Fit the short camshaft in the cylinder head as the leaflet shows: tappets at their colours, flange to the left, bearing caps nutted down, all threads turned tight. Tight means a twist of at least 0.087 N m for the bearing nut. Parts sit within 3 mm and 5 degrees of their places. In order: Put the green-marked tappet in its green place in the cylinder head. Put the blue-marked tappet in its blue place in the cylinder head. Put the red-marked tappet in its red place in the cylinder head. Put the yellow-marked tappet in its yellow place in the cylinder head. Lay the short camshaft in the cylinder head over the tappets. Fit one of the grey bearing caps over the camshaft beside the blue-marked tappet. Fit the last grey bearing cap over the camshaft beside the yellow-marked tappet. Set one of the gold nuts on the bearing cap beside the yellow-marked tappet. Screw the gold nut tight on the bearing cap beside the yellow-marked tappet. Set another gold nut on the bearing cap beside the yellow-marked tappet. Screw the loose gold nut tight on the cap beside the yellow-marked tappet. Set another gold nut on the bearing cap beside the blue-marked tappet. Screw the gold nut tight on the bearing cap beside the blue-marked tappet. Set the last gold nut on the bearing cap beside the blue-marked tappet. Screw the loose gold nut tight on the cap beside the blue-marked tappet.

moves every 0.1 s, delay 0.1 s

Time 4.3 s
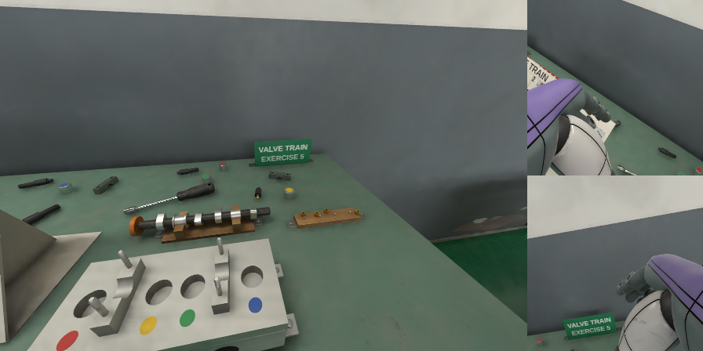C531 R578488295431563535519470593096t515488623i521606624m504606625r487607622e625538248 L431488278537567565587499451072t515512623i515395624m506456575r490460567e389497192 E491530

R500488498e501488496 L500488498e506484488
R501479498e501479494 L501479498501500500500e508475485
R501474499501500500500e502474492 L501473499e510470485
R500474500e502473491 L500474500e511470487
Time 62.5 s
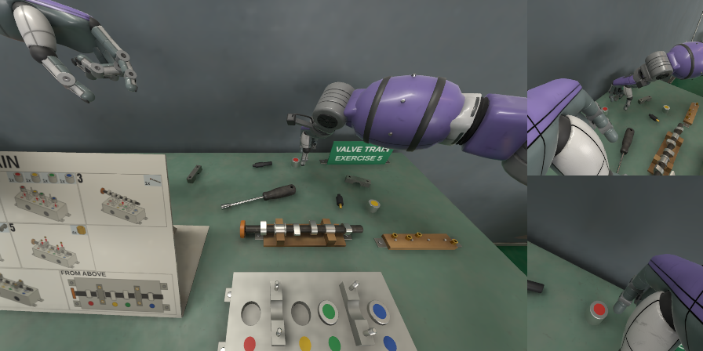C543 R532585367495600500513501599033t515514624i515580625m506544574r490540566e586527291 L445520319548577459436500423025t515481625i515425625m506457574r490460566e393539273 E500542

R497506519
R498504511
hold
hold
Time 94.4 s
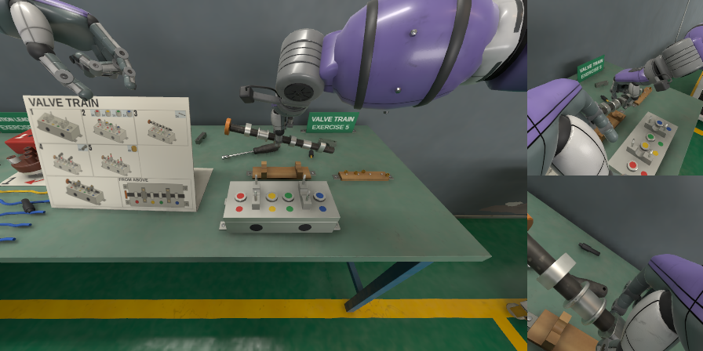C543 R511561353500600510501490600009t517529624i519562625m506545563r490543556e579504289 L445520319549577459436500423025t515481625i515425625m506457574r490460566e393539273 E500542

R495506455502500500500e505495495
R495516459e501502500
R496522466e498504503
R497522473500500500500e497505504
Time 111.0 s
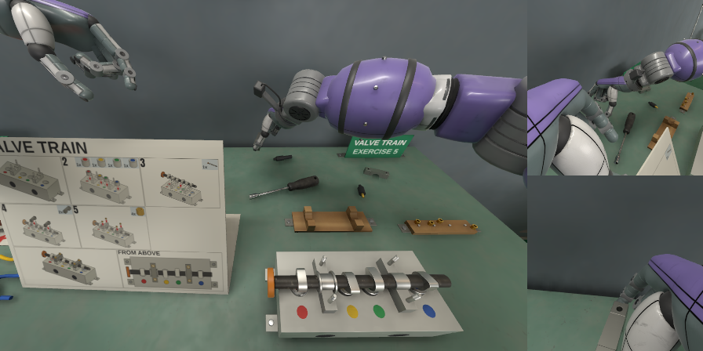C543 R500568365451586510519500598046t515505624i514588625m506545563r490542556e581522293 L445520319549577459436500423025t515481625i515425625m506457574r490460566e393539274 E500542

R519475451e533483475
R514479457
R510484466
R508489475
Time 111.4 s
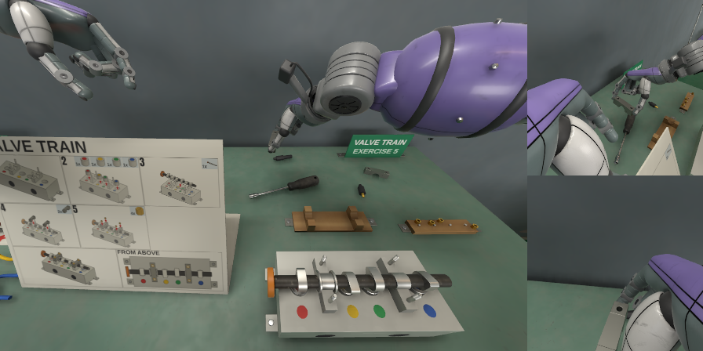C543 R508558348450586510519499598046t515505624i514588625m506545563r490542556e596516283 L445519319549577459436500423025t515481625i515425625m506457574r490460566e393539274 E500542

R505493483t500523498i503476498m500500499r500501500
R502496491
hold
hold
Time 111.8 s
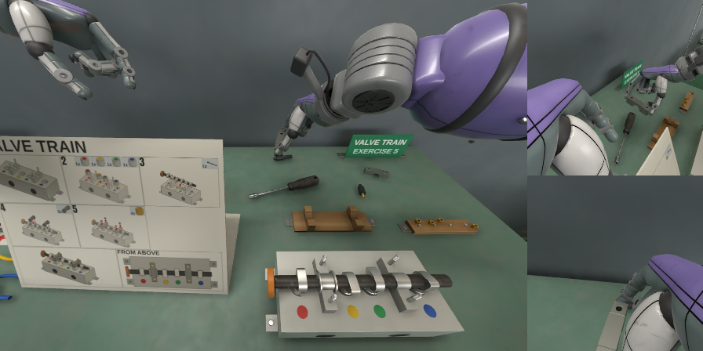C543 R511554338451586510519500598046t514505624i516588625m506545563r490543556e600514279 L445519319549577459436500423025t515481625i515425625m506457574r490460566e393538274 E500542

hold
B497498500
B489493500
Rt503524498i501477498 B477486501
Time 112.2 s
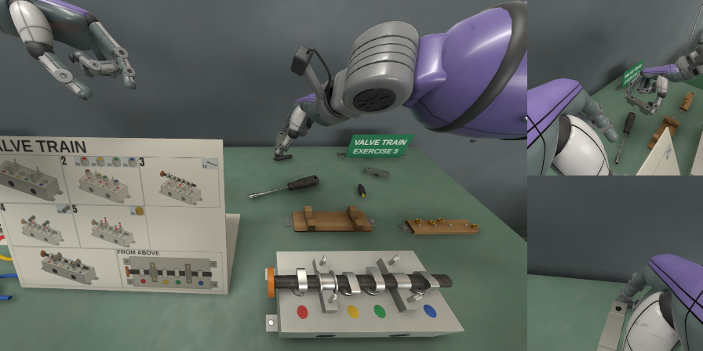C543 R511554338451586509519500598046t513505624i516588625m506545562r490543556e600514278 L445519319549577459436500423025t515481625i515425625m506457574r490460566e393538273 E500542

B466478501
B457472501
B449468501
B445465502
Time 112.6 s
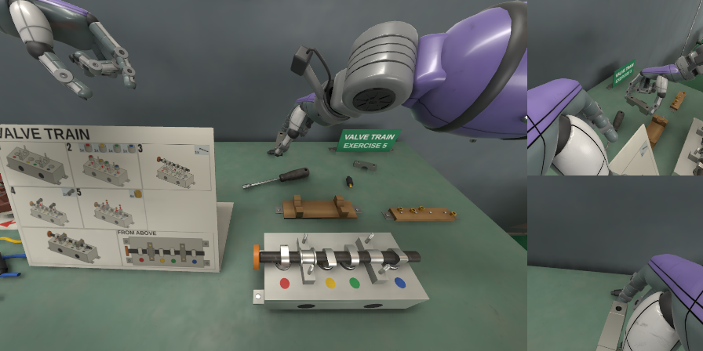C543 R511554338451587509518500598046t514505624i516588625m506545562r490543556e600514279 L445519319549577459436500423025t515481625i515425625m506457574r490460566e393538274 E500542

B444465502
B447466502
B452469501
B460474501
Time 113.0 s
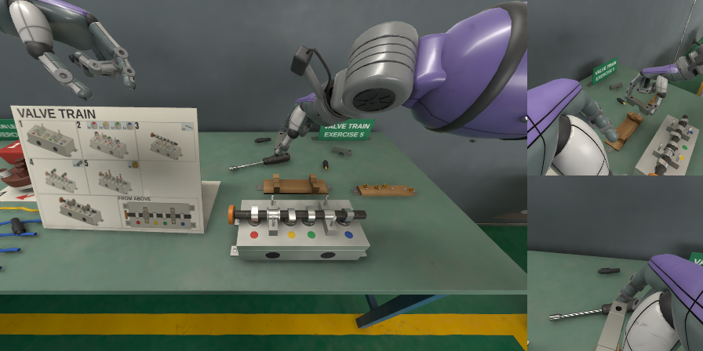C543 R511554338451586509518500598046t514505624i516588625m506545562r490543556e601514276 L445519319549577459436500423025t515481625i515425625m506457574r490460566e394538271 E500542

B469481501
R499501502 B480488501
hold
hold
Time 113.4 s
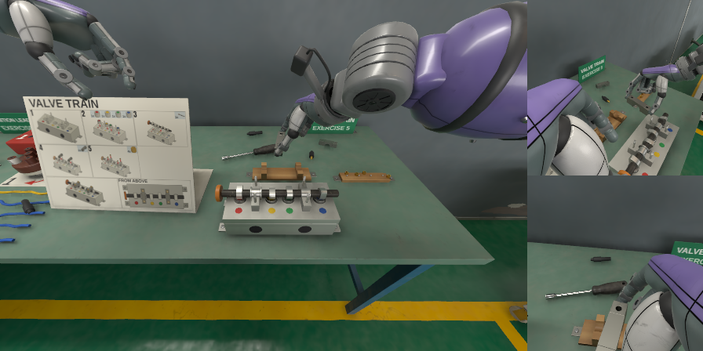C542 R511553338450586509518500598046t514505624i516588625m506545562r490543556e600514279 L445519319548578459436500423025t515481625i515425625m506457574r490460566e393538273 E500542

Rt503523498i501477498
hold
hold
hold
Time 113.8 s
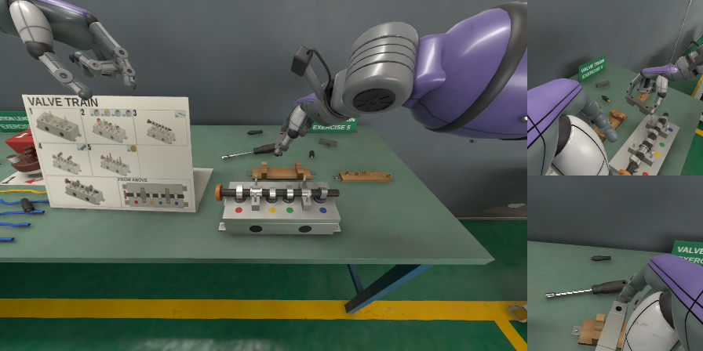C543 R511554338451586509519500598046t515505624i515588625m506545562r490543556e600514278 L445519319549577459436500423025t515481625i515425625m506457574r490460566e393538273 E500542

hold
R500501500
R504503496500499500500
R509508491500497500500
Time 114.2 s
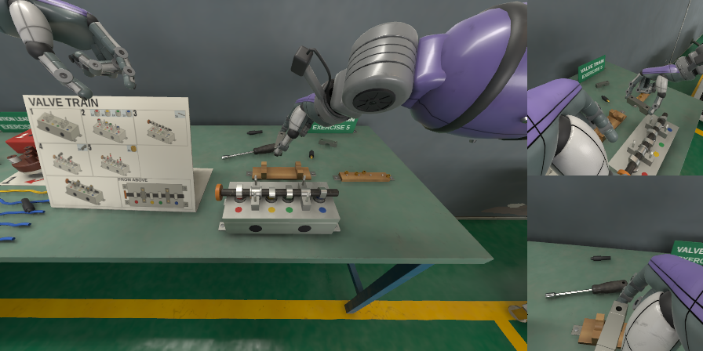C543 R511554338451586509519500598046t516505624i515588625m506545562r490543556e600514279 L445519319549577459436500423025t515481625i515425625m506457574r490460566e393538274 E500542

R518516484500493500500
R526523477500489500500
R529525473500488500500
R527524474500491500500
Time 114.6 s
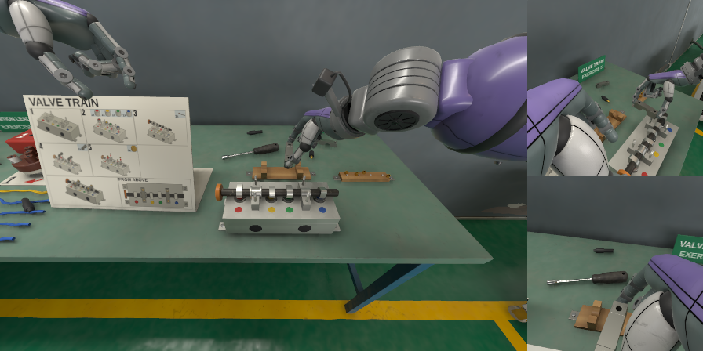C543 R517560332450587505510500600046t516505624i515588625m506545562r490543556e608519272 L445519319549577459436500423025t515481625i515425625m506457574r490460566e393538274 E500542

R519517481500495500500
R512512488t500524498
R506506494
hold
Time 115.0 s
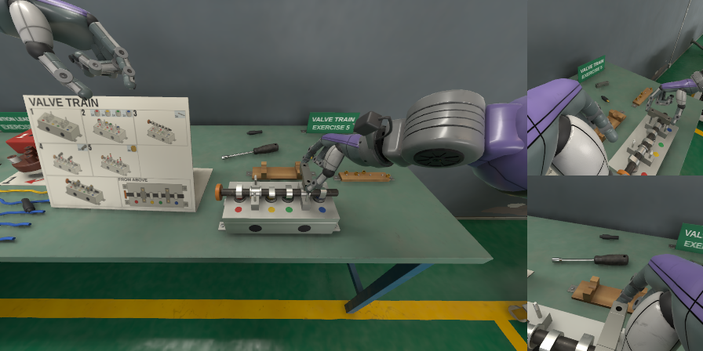C543 R526567324450586501501499600046t516505624i515588625m506545562r490543556e616525261 L445519319549577459436500423025t515481625i515425625m506457574r490460566e393538274 E500542

hold
hold
hold
R500501500
R499502500
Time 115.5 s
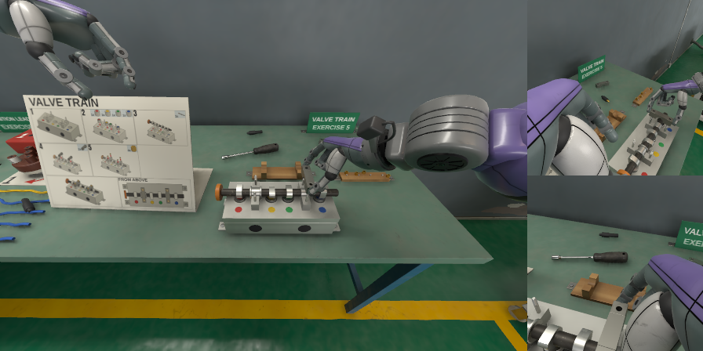C543 R526568323450587501501500600046t515505624i515588625m506545562r490543556e616525260 L445519319549577459436500423025t515481625i515425625m506457574r490460566e393538274 E500542

R499503500
R500504500
R500504500
R500504500
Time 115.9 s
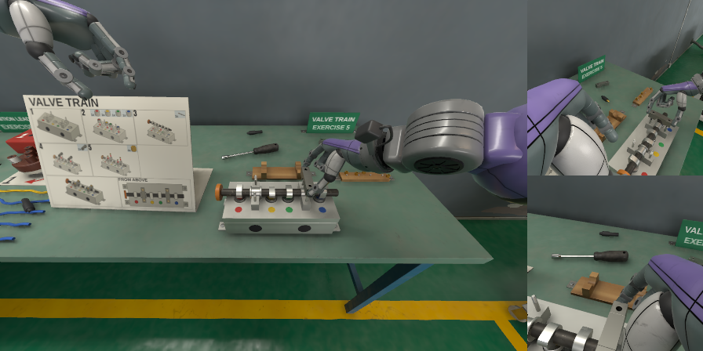C543 R526569323450587501501500600046t515505624i515588625m506545562r490543556e616526261 L445519319549577459436500423025t515481625i515425625m506457574r490460566e393538274 E500542

R500506500
R500509500e500500501
R500512500
R500512500
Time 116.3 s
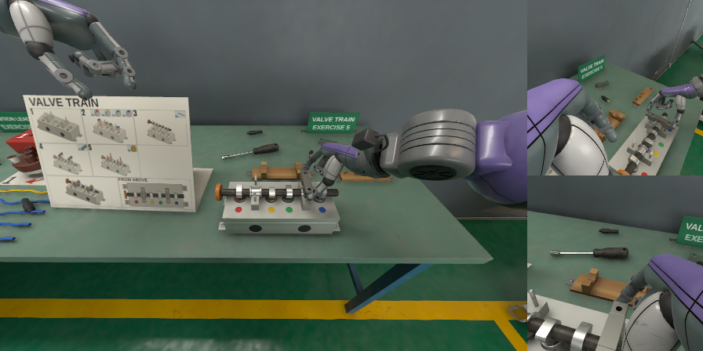C543 R526572323450587501501500600046t515505624i515588625m506545562r490543556e616526261 L445519319549577459436500423025t515481625i515425625m506457574r490460566e393538274 E500542

R500513499
R500512500
R500506500
hold
